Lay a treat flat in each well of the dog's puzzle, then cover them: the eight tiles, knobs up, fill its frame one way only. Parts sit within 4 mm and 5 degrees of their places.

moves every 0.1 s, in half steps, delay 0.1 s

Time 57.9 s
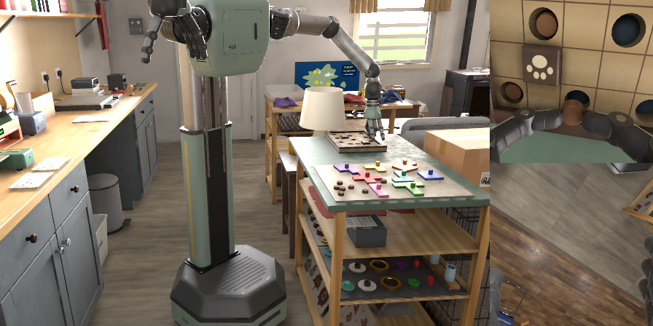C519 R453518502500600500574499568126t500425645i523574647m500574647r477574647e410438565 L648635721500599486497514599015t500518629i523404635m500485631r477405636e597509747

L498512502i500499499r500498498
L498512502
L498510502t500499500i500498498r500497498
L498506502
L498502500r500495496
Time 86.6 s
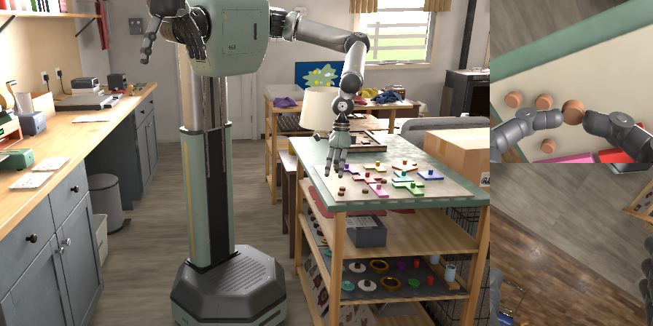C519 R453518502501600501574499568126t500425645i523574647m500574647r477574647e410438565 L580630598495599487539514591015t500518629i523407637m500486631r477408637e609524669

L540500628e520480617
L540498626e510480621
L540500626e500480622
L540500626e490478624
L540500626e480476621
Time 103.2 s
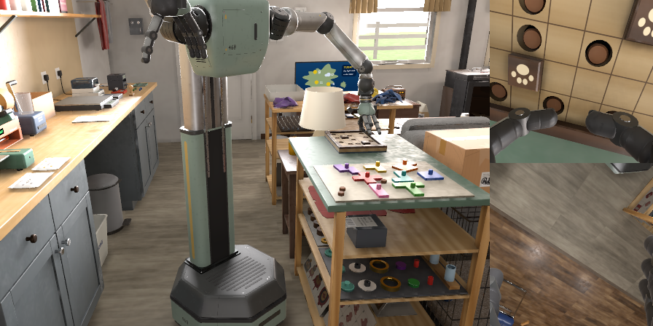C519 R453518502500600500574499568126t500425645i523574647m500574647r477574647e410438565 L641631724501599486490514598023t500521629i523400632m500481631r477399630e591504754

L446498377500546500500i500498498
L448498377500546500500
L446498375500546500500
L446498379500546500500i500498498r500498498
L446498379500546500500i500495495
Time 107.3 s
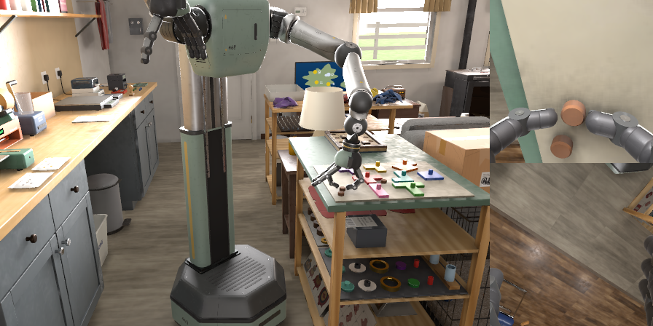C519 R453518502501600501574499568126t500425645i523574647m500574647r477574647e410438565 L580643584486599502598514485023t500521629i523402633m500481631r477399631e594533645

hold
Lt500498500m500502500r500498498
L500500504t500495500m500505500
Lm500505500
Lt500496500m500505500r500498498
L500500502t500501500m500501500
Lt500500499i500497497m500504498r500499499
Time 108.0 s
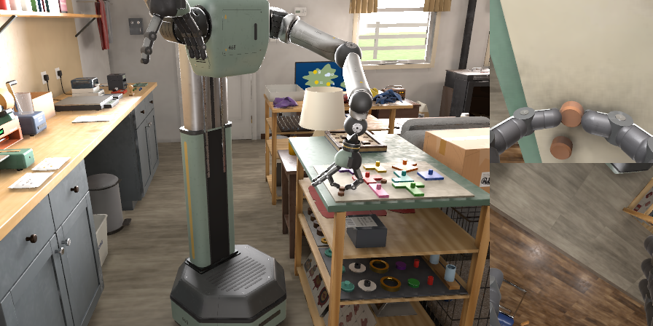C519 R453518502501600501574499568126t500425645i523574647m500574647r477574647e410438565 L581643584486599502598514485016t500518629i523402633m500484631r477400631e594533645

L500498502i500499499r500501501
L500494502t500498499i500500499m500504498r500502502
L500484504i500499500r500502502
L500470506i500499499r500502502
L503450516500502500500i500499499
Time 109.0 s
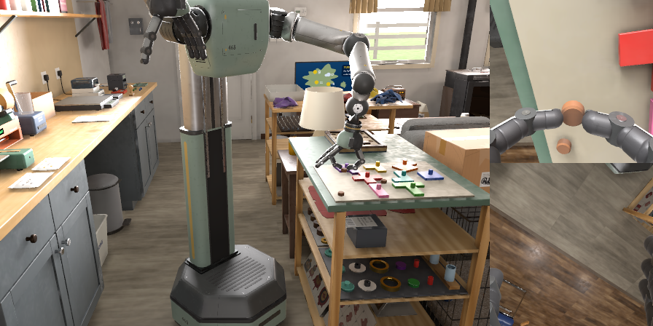C519 R453518502501600501574499568126t500425645i523574647m500574647r477574647e410438565 L585629600486599502597514481015t500518629i523406636m500486631r477403634e606525660

L536500634500510500500
L532500634500510502500r500502501
L530500632502508502500r500504503
L532500634502508500500
L530500634500510500500
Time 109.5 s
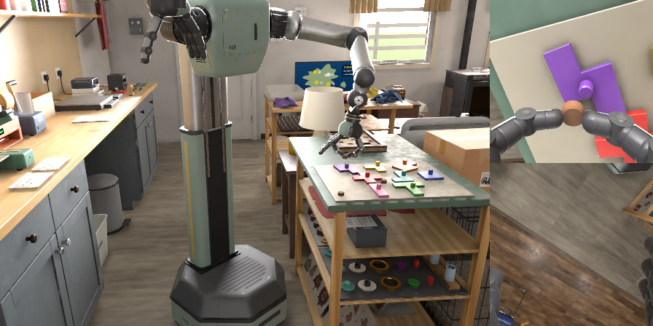C519 R453518502501600501574499568126t500425645i523574647m500574647r477574647e410438565 L595629636486599504595514473015t500518629i523408638m500486631r477407636e614520693

L527500635500510500500e489472612
L525500635500510500500
L524498633500508500500
L522498633502508500500
L519500637502510500500
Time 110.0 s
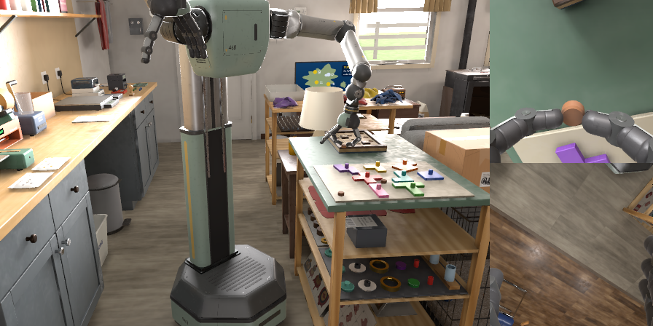C519 R453518502501600501574499568126t500425645i523574647m500574647r477574647e410438565 L602629673487599505592514464015t500518629i523408638m500486631r477409638e609514725

L518500633500510500500
L516500633500508500500
L515500635500508500500
L513498637500510500500
L511498635500510500500
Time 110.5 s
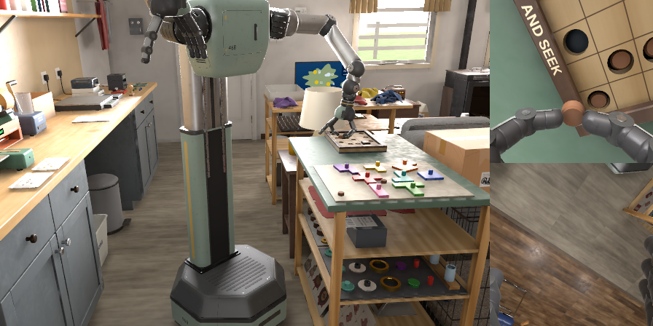C519 R453518502501600501574499568126t500425645i523574647m500574647r477574647e410438565 L607629710487599506589514456015t500518629i523408638m500486631r477409638e594507751

L509500637502510498500
Re502498498 L507500635502510498500e450478542
L506502630500508500500e456484534
L505512608500506500500
L502522590500506500500
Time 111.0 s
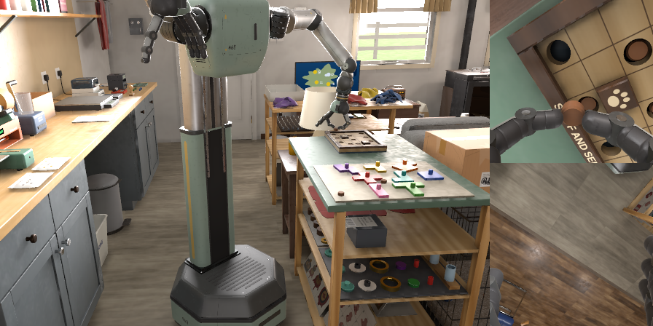C519 R453518502501600500574499568126t500425645i523574647m500574647r477574647e411438565 L610630747487599507585514449015t500518629i523408638m500486631r477409638e579500764

L501522552
L501518522500502498500
L500508506
hold
L496498502
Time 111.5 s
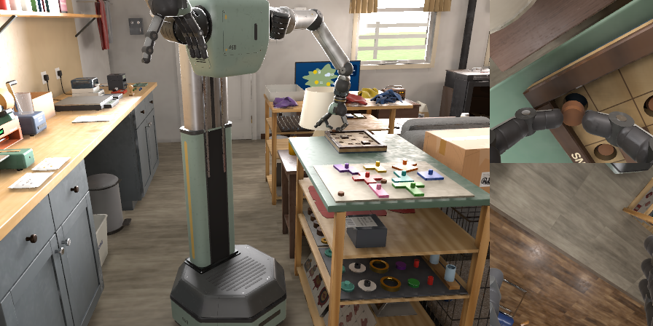C519 R453518502500600501574499568126t500425645i523574647m500574647r477574647e411438565 L610635757488599507583514446015t500518629i523408638m500486631r477409638e580500764

hold
L498498500500502500500m500502500
L498498496500510500500t500499500m500501500
L498500494500516500500
L498504496500514500500m500500499
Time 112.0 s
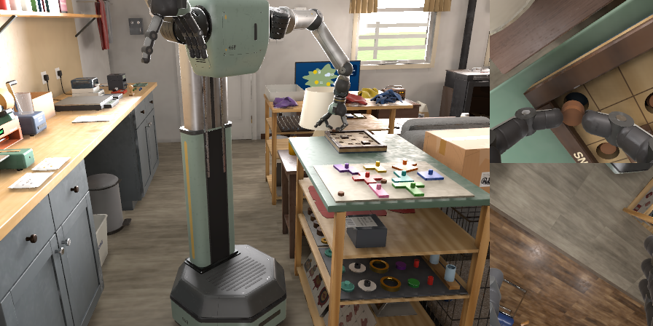C519 R453518502500600500574499568126t500425645i523574647m500574647r477574647e411438565 L610635757489599508581514443015t500518629i523408638m500485631r477409638e580500764

L498508498500508500500
L498510500500504500500
L498512500m500501500
L498510500
L498506502t500500499
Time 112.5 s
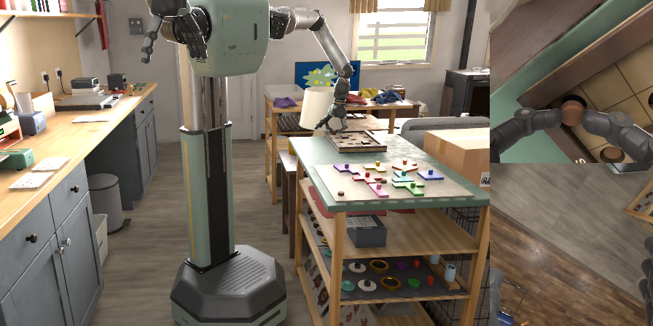C519 R453518502501600500574499568126t500425645i523574647m500574647r477574647e411438565 L610637756489599508577514438015t500518629i523408638m500485631r477409638e582501762

hold
hold
Lm500502499
hold
Lt500500501
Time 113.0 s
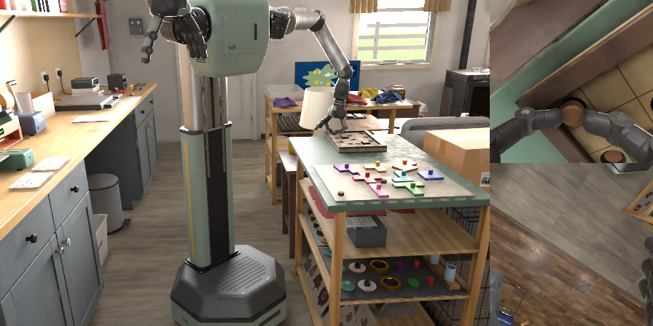C519 R453518502501600500574499568126t500425645i523574647m500574647r477574647e411438565 L610638756489599508577514438015t500518629i523408638m500485631r477409638e583502762

hold
L498498498
Lt500499500
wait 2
L496500500t500502499m500497500
L496502500t500503499m500496500
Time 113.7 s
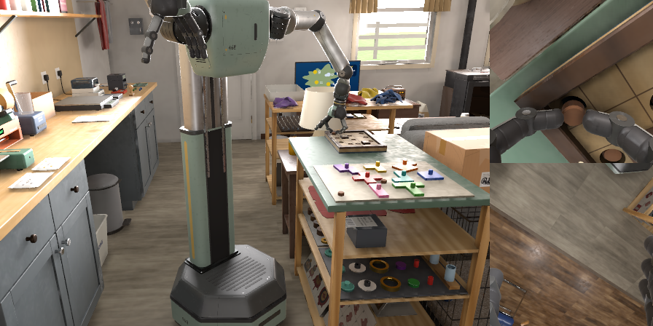C519 R453518502501600500574499568126t500425645i523574647m500574647r477574647e411438565 L610638756489599508577514438015t500519630i523408638m500486630r477409638e583502762

Lt500504499i500499500m500495500r500499500
L500496500t500501500i500494496m500498500r500494496
L498486496i500492494m500498500r500492494
L497476488
L496466462r500496496
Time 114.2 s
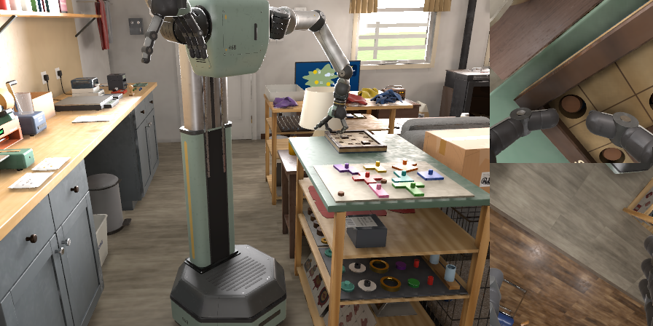C519 R453518502500600500574499568126t500425645i523574647m500574647r477574647e411438565 L610638756489599509577514438022t500522629i523405636m500482630r477405636e582501762

L495462430i500496496r500496496e490500510
L493474400
L492490377r500495495
L491498365
L488498367i500493494
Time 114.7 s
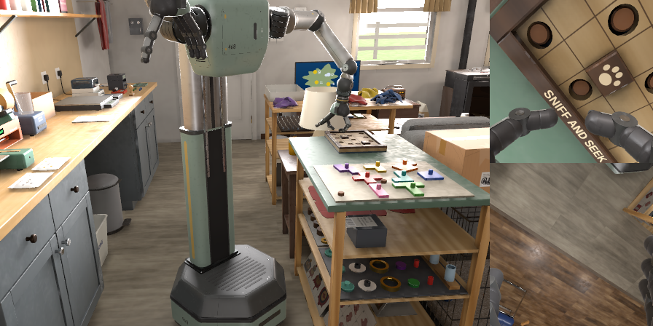C519 R453518502501600500574499568126t500425645i523574647m500574647r477574647e410438564 L609631734489599508577514438022t500521629i523402634m500481631r477403634e584502761

L486498367
L484498369i500496496
L480498367i500498498
L480498367
L480498367
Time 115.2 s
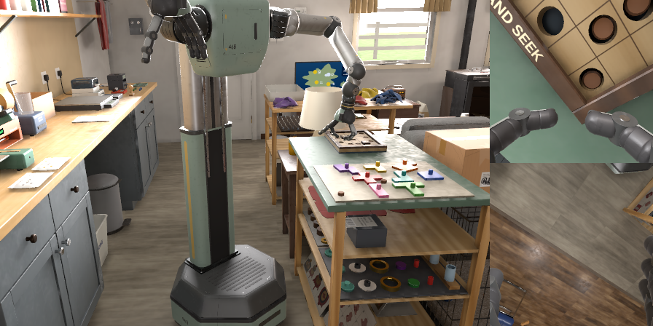C519 R453518502500600500574499568126t500425645i523574647m500574647r477574647e410438565 L605631697489599509577514438022t500521629i523398630m500481631r477402633e600509743

L480498371e549524392
L478498371
L474498371
L472498372
L470498368
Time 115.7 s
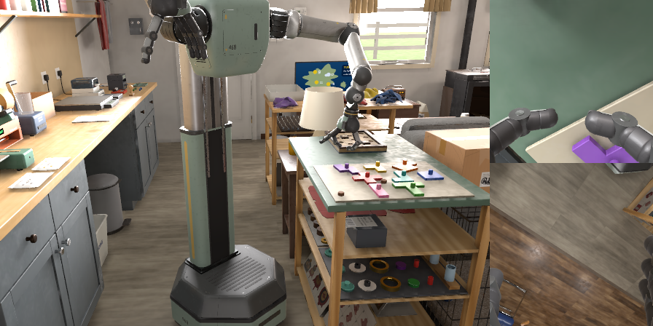C519 R453518502500600501574499568126t500425645i523574647m500574647r477574647e410438565 L600631660489599509577514438022t500521629i523397629m500481631r477402633e612517714

L470500368
L468502370e494518370
L468504374e484514371
L466502374
L464502372
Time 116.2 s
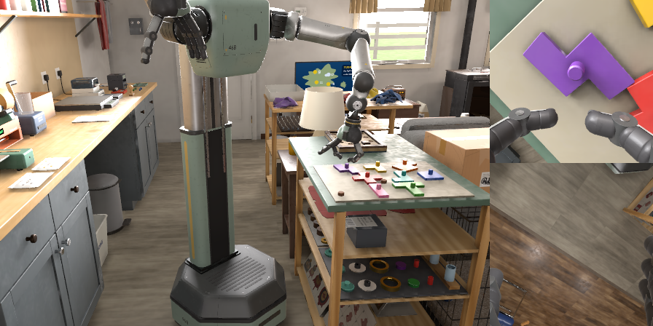C519 R453518502500600501574499568126t500425645i523574647m500574647r477574647e410438565 L592632624489599509577515438022t500521629i523397629m500481631r477402633e612522679

L462504372
L462504376
L460502376
L463502388
L468502410
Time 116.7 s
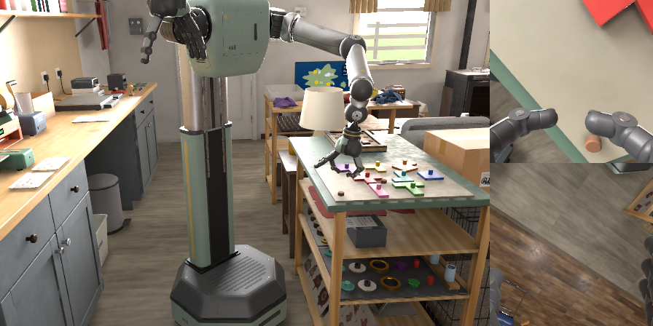C519 R453518502501600501574499568126t500425645i523574647m500574647r477574647e410438565 L581633588488599509577515438022t500521629i523397629m500481631r477402633e597527646

L479502443
L491500476
L498498494
hold
hold
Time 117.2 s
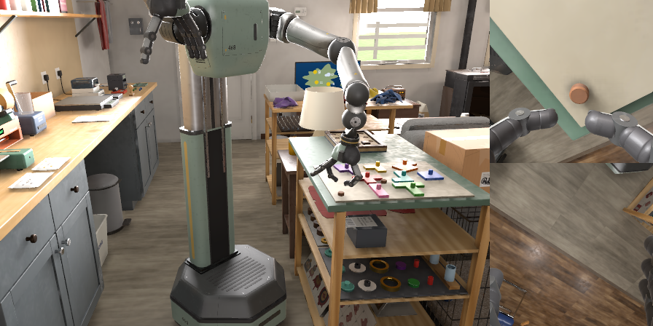C519 R453518502501600501574499568126t500425645i523574647m500574647r477574647e410438565 L576634573489599509577515438022t500521629i523397629m500481631r477402633e585528632

hold
hold
hold
L502498504
L504500506
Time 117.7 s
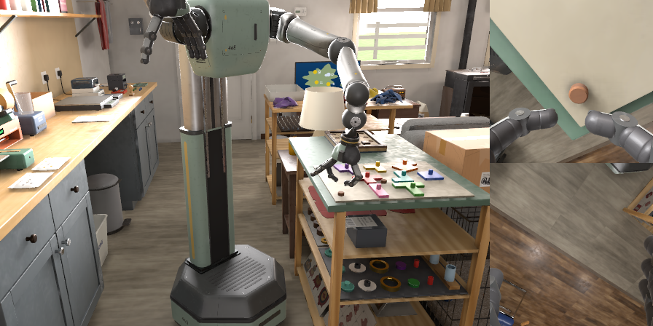C519 R453518502501600501574499568126t500425645i523574647m500574647r477574647e410438565 L576634573489599509577514438022t500521629i523397629m500481631r477402633e585528632

hold
hold
hold
L498512502
L500526502
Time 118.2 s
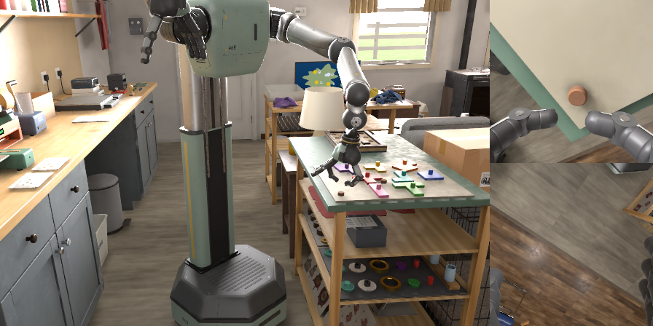C519 R453518502501600501574499568126t500425645i523574647m500574647r477574647e410438565 L577634574489599509577514438022t500521629i523397629m500481631r477402633e585528633

L500534504
L500530502
L498522504
L500514504
L500506502
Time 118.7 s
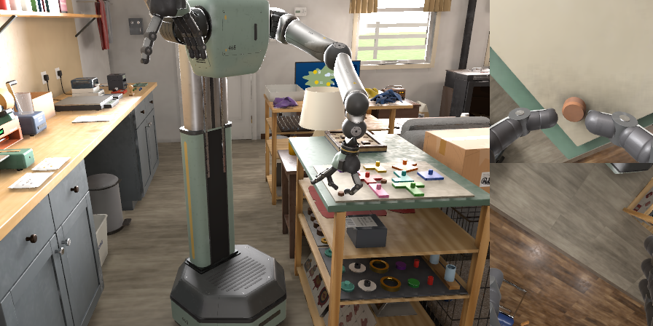C519 R453518502501600501574499568126t500425645i523574647m500574647r477574647e410438565 L577642574489599509577514438022t500521629i523397629m500481631r477402633e581533631

hold
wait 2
L500498504t500496500m500503500
L500500504t500495500m500505500
hold
Lt500496500m500505500
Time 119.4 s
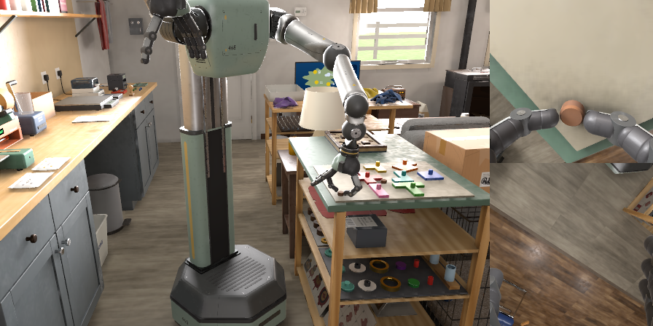C519 R453518502501600501574499568126t500425645i523574647m500574647r477574647e410438565 L577643574489599509577514438018t500519629i523397629m500483631r477402633e580533630

Lt500500499i500501501m500502499
Li500505504m500503498r500498498
L500498504i500506505r500499499
L500494504t500498499i500506505m500504498r500501500
L500484504i500506505
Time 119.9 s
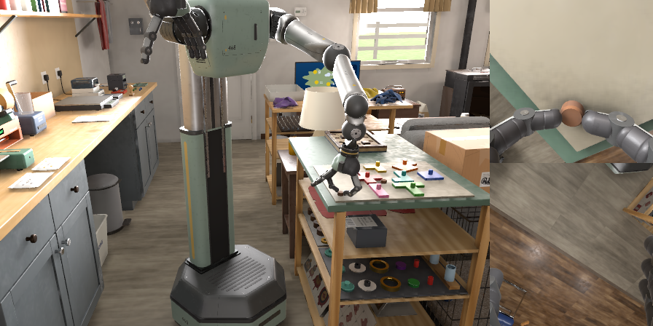C519 R453518502501600501574499568126t500425645i523574647m500574647r477574647e410438565 L577643574489599509577514438016t500518629i523401632m500485630r477404635e580533630

L500472506i500506505m500503499r500499499
L503452514
L507440528500502500500i500502501
L515448557500506500500i500499499
L524468587500508500500e569474569
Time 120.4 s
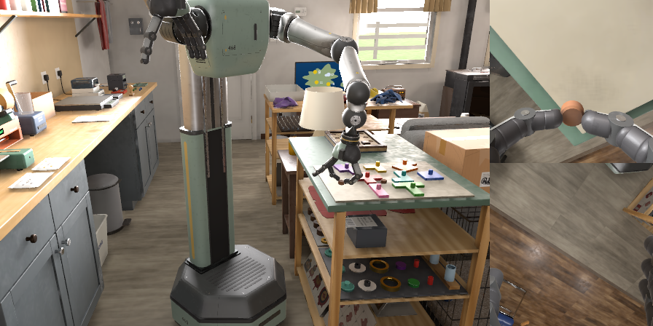C519 R453518502501600501574499568126t500425645i523574647m500574647r477574647e410438565 L578632578489599509576514437015t500518629i523408638m500485630r477407637e588528635

L531482610500510500500i500501501
L532494622502512502500
L532500628502514502500
L532500628500514500500i500499499
L532500628500514500500
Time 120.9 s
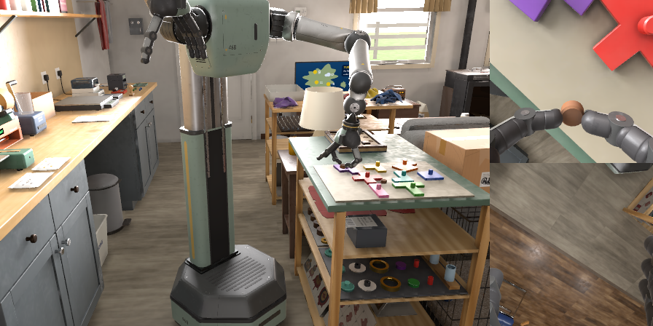C519 R453518502501600501574499568126t500425645i523574647m500574647r477574647e410438565 L586629609490599510569514429015t500518629i523408638m500485630r477407637e607523661

L530500626500512500500
L530500626502512500500i500501500
L530500628502514502500e513478607
L530498628500514502500
L530498626500512500500
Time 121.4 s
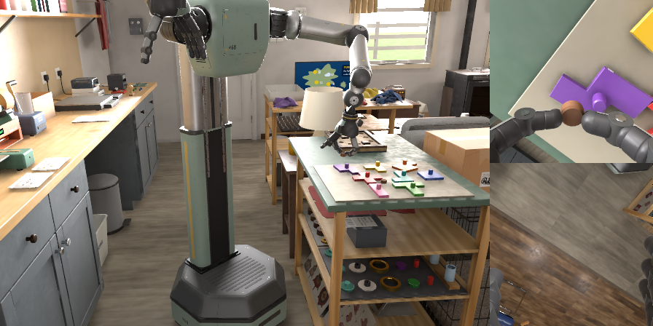C519 R453518502501600501574499568126t500425645i523574647m500574647r477574647e410438565 L595629644491599511559514421015t500518629i523409637m500485630r477407637e614518692

L528500630502512500500
L528500630502512500500
L526500625500512500500
L526500629500512500500
L526500627500514500500
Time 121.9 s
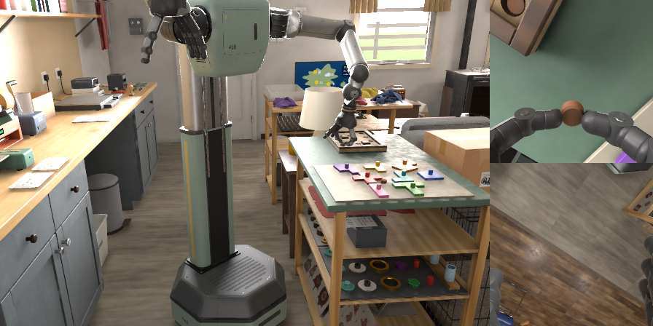C519 R453518502501600501574499568126t500425645i523574647m500574647r477574647e410438565 L602629675492599512551514415015t500518629i523409637m500485630r477407637e609513725

L526500623500514500500
L524500627502512500500
L522502619500512498500
L519512601500510498500
L512524577500508500500
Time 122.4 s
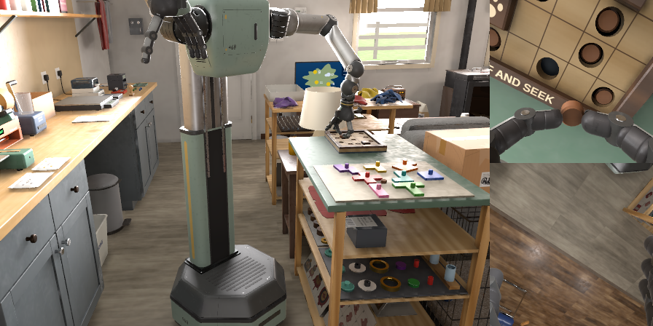C519 R453518502501600501574499568126t500425645i523574647m500574647r477574647e410438565 L610630713494599513539514409015t500518629i523409637m500485630r477407637e594507750

L508524544
L503516520500502500500
L500506506
hold
hold
